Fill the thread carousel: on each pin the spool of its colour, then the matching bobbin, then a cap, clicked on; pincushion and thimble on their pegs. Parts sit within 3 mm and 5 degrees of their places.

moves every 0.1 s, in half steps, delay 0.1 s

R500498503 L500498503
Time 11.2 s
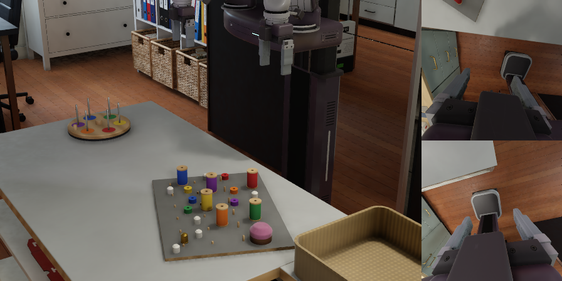C524 R482655802500600499450500587094e507539827 L552643683500600500451500587094e567539731

B500501497
B500504491
R501500501 B500508482
B500513472
B500517463
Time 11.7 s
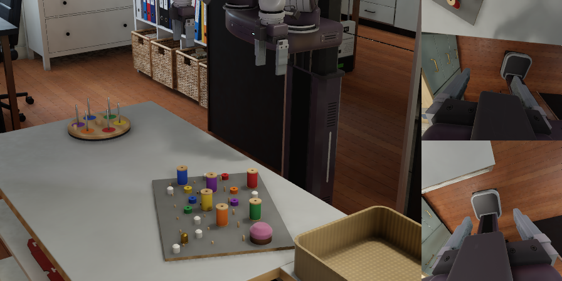C524 R482655804500600499455501589094e509539827 L547643682500600500455500589094e564539728

B500520455
B501524447
L501498501 B501527441
B501529436
B502531430
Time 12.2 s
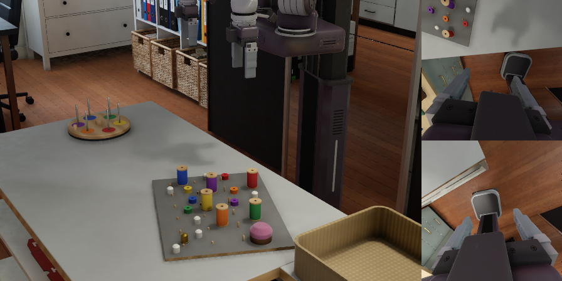C524 R488655810500600499474500597094e518539827 L525643676500600500475500597094e551539719

B502533425
B502534423
B502535421
B502536420
B502536420
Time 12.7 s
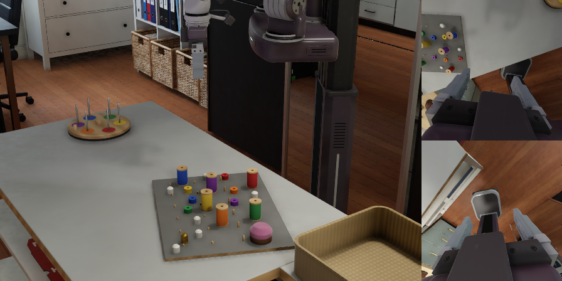C524 R496655816499600500504500600094e531539824 L493643678500600500505500600094e530539710

B502535422
B502533425
B502531429
B501530434
B501528438
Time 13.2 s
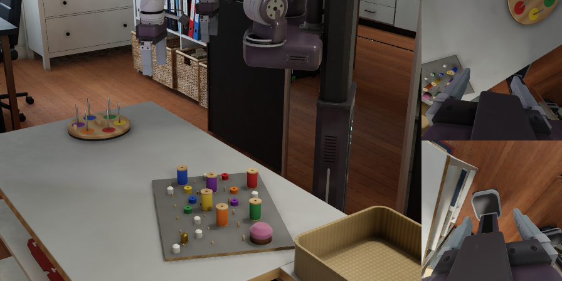C524 R506655819499600500532500595094e541539817 L463643688500600500532500595094e509539708

B501524446
B501521453
B500517461
B500513469
B500510478
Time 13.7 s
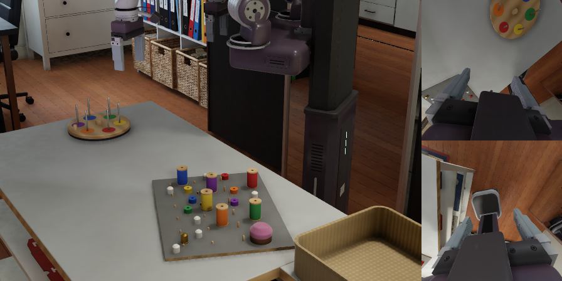C524 R512655820499600500547500588094e547539812 L448643697500600500548500588094e496538710

B500506488
hold
hold
hold
hold
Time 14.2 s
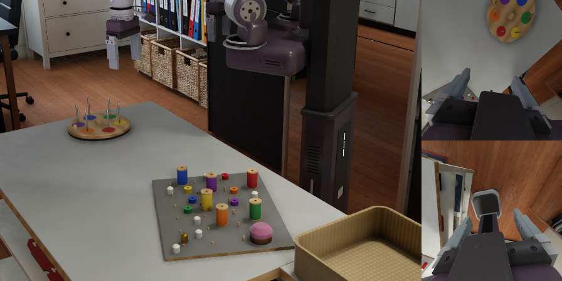C524 R513655820499600500549500587094e547539811 L446643699500600500550500587094e495538711

hold
L509502487500494500500
L519506474500486500500
L533514457500478500500
L542524441500470500500
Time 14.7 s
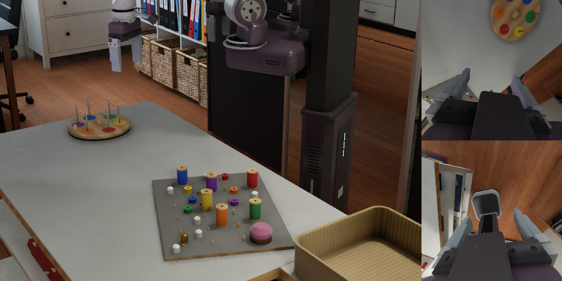C524 R512655820499600500549500587094e547539811 L450645693500600500541500591094e496539708

L545528432499464501500
L546530431499464501460
L545530432500464500460
L545530432499464499463
L546532431499464499500
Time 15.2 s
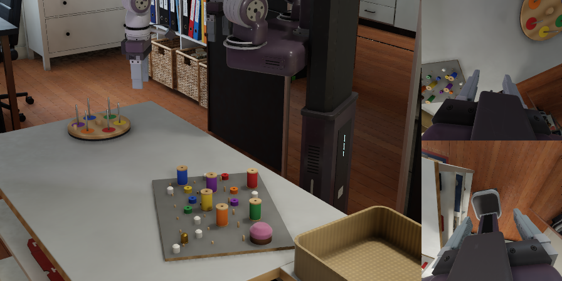C524 R512655820499600500549500587094e547539811 L461654674500600501508499600042e497542696

L546532431497464500500
L546530431497466500500
L546530431499466499500
L545530432499464499500
L545530432497464500500
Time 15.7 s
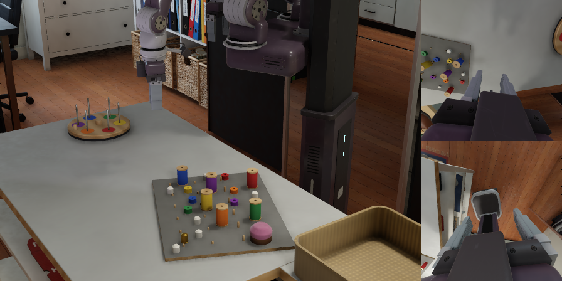C524 R512655820499600500549500587094e547539811 L473663655500600501474499597042e499548682

L546532433497464500500
L547534432499464499500
L546536431499466499500
L545540432497466500500
L539548441497468500500
